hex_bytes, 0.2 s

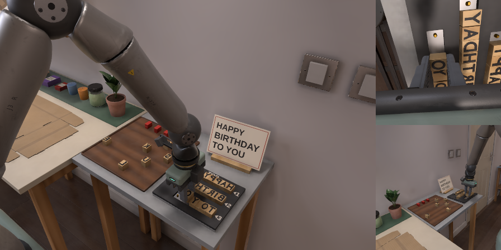R 9 599 558, 5 100 6, 58 -8 81, 25. Base. Camera 645, 1 56 83, 100 -2 0

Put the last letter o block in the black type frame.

7E77E185F800800800FFF800800800
